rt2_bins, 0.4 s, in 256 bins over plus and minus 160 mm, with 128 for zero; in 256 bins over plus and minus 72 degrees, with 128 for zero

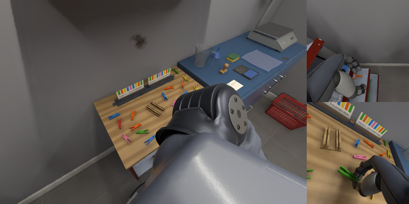R 156 -515 33, 4 5 -100, 79 -61 0, 8, tips 15 36 123, 23 60 125, 6 58 125, -10 40 63, -21 39 56. L 551 350 211, 0 0 -100, -98 -19 0, 36, tips 15 -21 124, 24 -72 125, 6 -73 125, -10 -40 66, -21 -39 60. Base. Head -58 52. Camera 90 -64 664, 33 -53 -79, -85 -53 0

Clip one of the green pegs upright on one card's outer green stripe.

0 171 84 176 108 143 131 255 127 122 131 129 128 129 128 130 129 128 128 126 128 128 126 128 128 128 128 128 128 159 128 128 128 128 128 128 128 128 128 128 128 128 128 128 128 128 128 128 128 128
